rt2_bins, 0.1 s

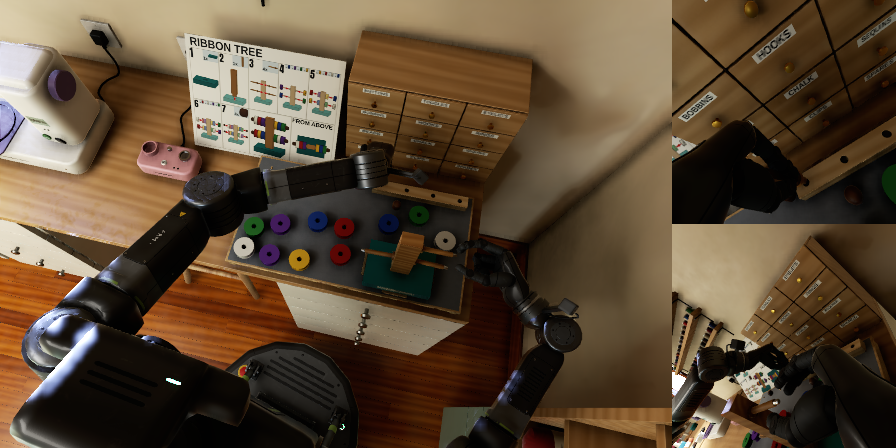R 488 -248 214, -23 97 -1, 97 22 -7, 28, tips 15 25 125, 24 69 126, 7 69 126, -10 40 66, -21 39 59. L 641 -5 117, 1 -5 -100, -97 -24 0, 0, tips 14 -38 124, 23 -49 125, 6 -56 125, -10 -40 61, -21 -39 55. Base. Camera 121 -146 1059, 34 18 -92, 46 -89 0

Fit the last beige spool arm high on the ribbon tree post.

0 128 128 128 128 128 128 181 128 128 128 128 128 128 128 128 128 128 128 128 128 128 128 122 128 133 114 125 127 255 128 128 128 128 128 128 128 128 128 128 128 128 128 128 127 128 128 128
